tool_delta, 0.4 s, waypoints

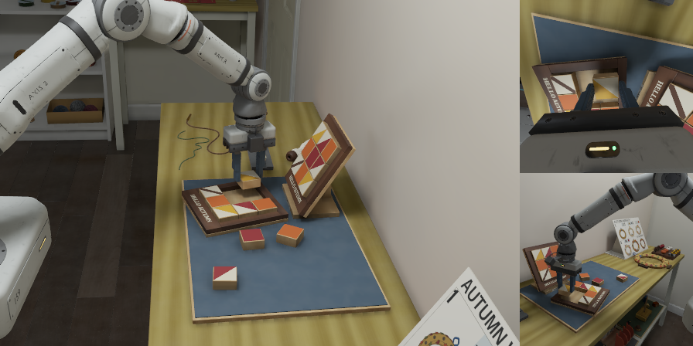R 0 707 1310, 0 100 -1, 92 0 40, 45. Base. Camera 780, 2 47 88, 100 -4 0

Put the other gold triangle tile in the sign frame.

R500501510500500500492 B500500500
